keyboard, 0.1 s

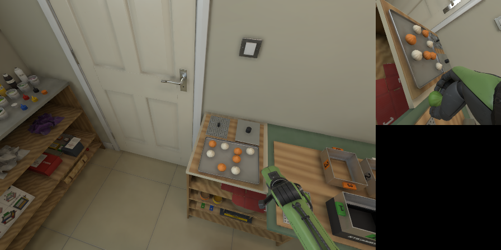R 351 735 338, 42 90 11, -17 -4 98, 34, tips 15 22 124, 24 71 125, 6 71 125, -10 41 61. Base. Camera 821, 0 74 67, 100 0 0

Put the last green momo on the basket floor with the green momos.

> d17 r1 s17 q2 x15
